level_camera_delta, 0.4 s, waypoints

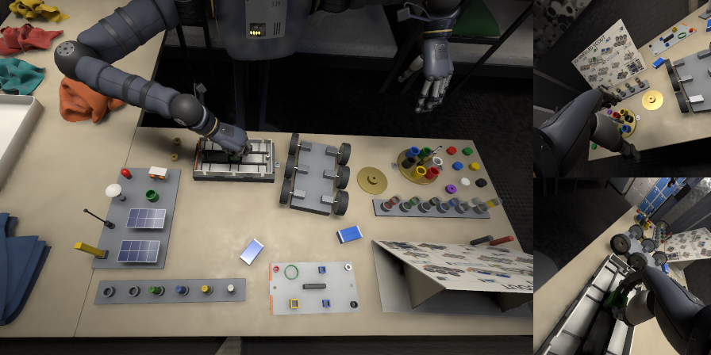R -57 668 437, 1 100 -1, 100 -1 1, 26, tips 15 27 124, 24 67 125, 6 67 125, -10 42 56, -22 42 51. L 436 491 535, 0 100 0, -20 0 98, 96, tips 15 12 123, 21 -106 124, 4 -106 125, -13 -107 122, -28 -104 102. Base. Camera 744, 6 89 46, 100 -6 0

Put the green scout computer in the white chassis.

R499514501500500500485t501511497i499495499m500494498r500500500l501499501 B500500500
